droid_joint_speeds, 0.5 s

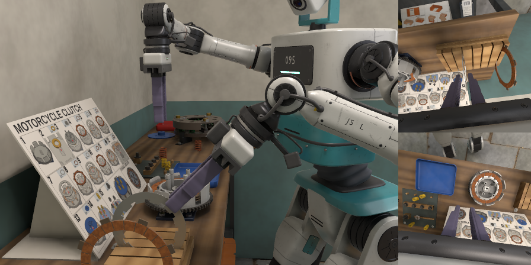R joints 106 20 -89 82 -76 99 -95, 488 -71 1040, 0 0 -100, 38 93 0, 26. L joints 19 61 -11 120 62 -68 11, 529 295 950, 65 -28 -71, 39 92 -1, 20. Torso joints 342. Base. Camera 657 900 1196, -27 -94 -20, -96 28 -2

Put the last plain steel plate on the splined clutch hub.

[0.00, 0.00, 0.00, 0.00, 0.00, 0.00, 0.00, 0.80, 0.01, -0.02, -0.03, -0.02, -0.02, 0.01, -0.01, 1.00, 0.000, 0.000, 0.000, 0.000]
